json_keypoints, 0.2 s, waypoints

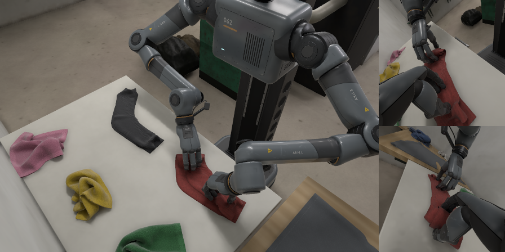R 423 63 143, 5 9 -99, 57 82 11, 44, tips 17 21 123, 26 78 125, 6 84 124, -16 82 121. L 462 234 147, -1 15 -99, -4 99 15, 34, tips 17 -21 123, 26 -72 125, 6 -72 125, -15 -72 121. Base. Camera 840 459 953, -47 -48 -74, -71 71 0
{"right": {"points": [417.4, 51.9, 262.5, 405.4, 37.2, 139.8, 441.4, 89.1, 146.5], "thumb": [17.4, 21.0, 123.2], "index": [26.3, 77.6, 124.6], "middle": [5.6, 84.4, 124.3], "ring": [-15.7, 81.8, 121.2]}, "left": {"points": [462.5, 216.3, 265.3, 460.7, 260.9, 150.6, 462.6, 207.4, 142.6], "thumb": [16.7, -21.2, 123.3], "index": [25.8, -71.8, 124.7], "middle": [5.6, -72.0, 124.7], "ring": [-14.8, -72.2, 120.5]}, "base": [0.0, 0.0, 0.000]}

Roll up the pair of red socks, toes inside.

{"right": {"points": [413.9, 48.5, 261.5, 409.8, 44.3, 139.8, 433.4, 78.4, 145.0], "thumb": [17.5, 31.8, 121.0], "index": [25.2, 67.2, 123.5], "middle": [5.6, 72.4, 123.9], "ring": [-14.2, 70.2, 121.3]}, "left": {"points": [462.8, 216.4, 263.7, 460.8, 261.6, 149.2, 462.7, 207.5, 140.9], "thumb": [16.8, -21.1, 123.3], "index": [25.8, -72.9, 125.1], "middle": [5.6, -72.5, 124.1], "ring": [-15.0, -72.2, 120.5]}, "base": [0.3, 0.0, 0.000]}
